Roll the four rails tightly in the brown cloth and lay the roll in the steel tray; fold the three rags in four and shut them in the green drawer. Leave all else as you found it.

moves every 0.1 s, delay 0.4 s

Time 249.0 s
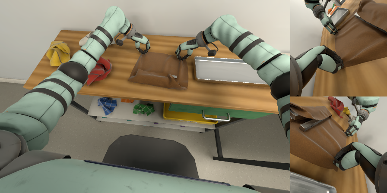C564 R544612355497600501406497534000t514535602i518546603m503549603e596565282 L493612368503600500400503492000t514463601i517454603m504451603e434578305 E508555

Ri499495499m500498500 Lm500501500
Lt501495498i500505498
Rt500507498 Lt501494498m500502500
Ri500495498m500497499 Li500506498
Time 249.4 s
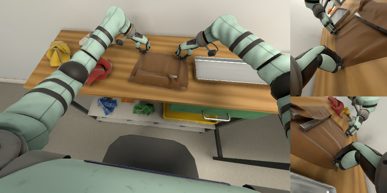C564 R544612355497600501406497534000t514535602i518546604m503548604e596565282 L493612368503600500400503492000t513463602i517455604m504453603e434578305 E508555

Rt500508497
hold
Rt500508497 Lt501494498i499506498m500501500
hold
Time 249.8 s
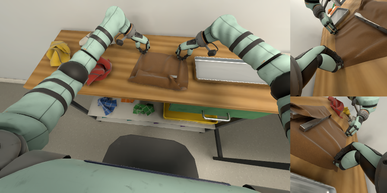C564 R544612355497600501406497534000t514534603i517546604m503547604e596565282 L493612368503600500400503492000t513462602i518455604m504454603e434578305 E508555

hold
Lm500501500
hold
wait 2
Li500506498
